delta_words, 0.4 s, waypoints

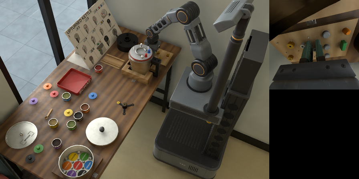R 119 1379 1423, 0 100 0, -87 0 50, 12. Base. Camera 1420, 0 78 62, 100 0 0

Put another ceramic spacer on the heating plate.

R left 11 up 134 near 9 cw 27 close 12 B500500500
